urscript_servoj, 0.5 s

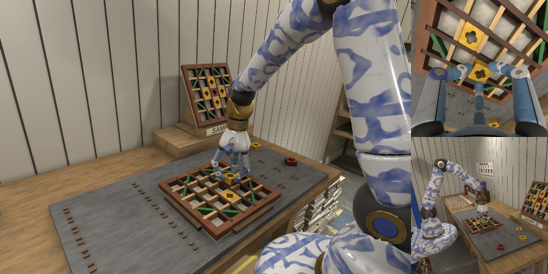R joints -9 19 -11 117 10 47 -19, 447 11 68, -4 6 -100, 98 18 -2, 36, tips 0 -23 145, 23 13 146, -24 13 146. Torso joints 519. Base. Camera -33 403 452, 78 -48 -39, -51 -86 4
servoj([-0.1549, 0.3380, -0.1961, 2.0363, 0.1759, 0.8192, -0.3312])
rq_move(190)
set_thumb([0.000, -0.023, 0.145])
set_index([0.023, 0.013, 0.146])
set_middle([-0.024, 0.013, 0.146])
set_torso([0.519])
set_base([0.000, 0.000, 0.0000])

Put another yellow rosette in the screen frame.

servoj([-0.1644, 0.3661, -0.2009, 2.0153, 0.1664, 0.8361, -0.3019])
rq_move(217)
set_thumb([0.000, -0.019, 0.144])
set_index([0.014, 0.008, 0.143])
set_middle([-0.014, 0.008, 0.143])
